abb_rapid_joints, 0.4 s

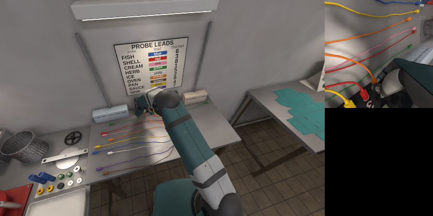R joints -30 58 77 17 -96, 665 306 897, 66 -31 -69, -22 79 -57, 0, tips 16 38 124, 16 59 126, 7 45 63. Torso joints 710. Base. Head 0 48. Camera 19 172 1661, 67 -1 -74, -1 -100 0
MoveAbsJ [-29.8,58.3,77.5,17.5,-95.7], vmax, fine, tool0;
g_MoveTo 0.0;
Set_thumb [16.2,37.8,124.1];
Set_index [16.2,59.2,126.1];
Set_middle [6.8,45.3,62.8];
Set_torso [710.5];
Set_base [0.0,0.0,0.0];
Set_head [-0.5,48.1];

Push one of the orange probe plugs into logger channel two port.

MoveAbsJ [-29.5,58.8,76.3,18.1,-95.9], vmax, fine, tool0;
Set_thumb [19.2,69.8,108.1];
Set_index [22.2,25.2,109.1];
Set_middle [6.8,45.3,63.0];
Set_base [0.1,0.0,0.0];
Set_head [-0.5,48.0];
